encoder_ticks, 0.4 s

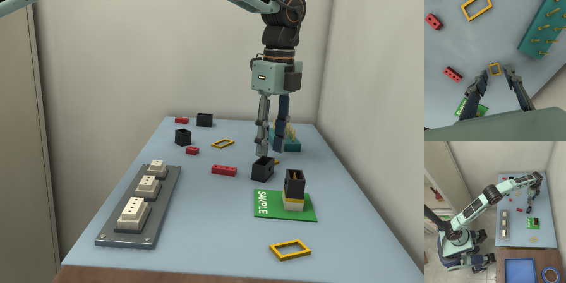R joints -7 56 8 54 -7 70 -100, 678 117 42, 0 0 -100, 92 40 0, 45. Torso joints 236. Base. Camera 306 -566 301, 31 90 -32, 95 -31 4
1974,2682,2141,2662,1967,2850,908,45,236,0,0,2048

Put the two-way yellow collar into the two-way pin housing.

1976,2694,2142,2671,1968,2830,911,45,236,0,0,2048
